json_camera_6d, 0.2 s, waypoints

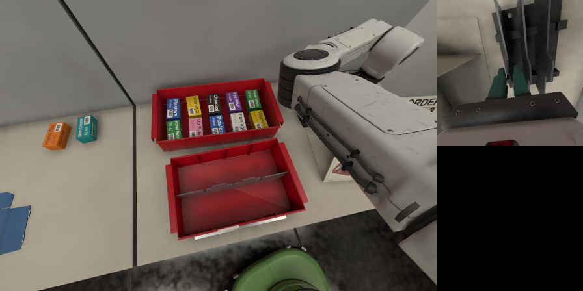R 454 -154 642, 0 43 90, -21 -88 42, 17. Base. Head -24 65. Camera 1413, 0 -43 -90
{"arm": {"position": [0.454, -0.154, 0.642], "rotation": [-0.979, 0.187, -0.088, -0.206, -0.884, 0.419], "gripper": 0.017}, "base": [0.000, 0.000, 0.000], "head": [-0.421, 1.130]}

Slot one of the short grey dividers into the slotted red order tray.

{"arm": {"position": [0.454, -0.153, 0.642], "rotation": [-0.979, 0.186, -0.087, -0.205, -0.885, 0.418], "gripper": 0.000}, "base": [0.000, 0.000, 0.000], "head": [-0.421, 1.129]}
